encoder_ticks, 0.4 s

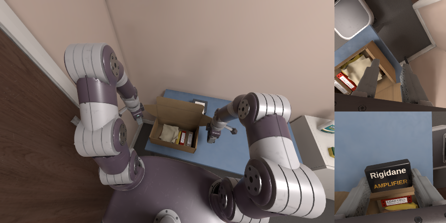R joints -6 10 62 85 -2 25 -82, 385 -161 955, -1 -2 -100, -100 1 1, 69. L joints 17 14 21 123 0 22 -62, 342 274 1042, 0 0 -100, 71 70 0, 38. Torso joints 815. Base. Camera 12 18 1680, 55 14 -82, 24 -97 0
1985,2156,2749,3017,2021,2327,1115,69,2240,2202,2290,3444,2050,2301,1338,38,815,0,0,2048

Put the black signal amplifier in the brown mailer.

1835,2203,2732,2979,2040,2338,1244,66,2241,2202,2290,3445,2052,2300,1336,38,815,0,0,2048
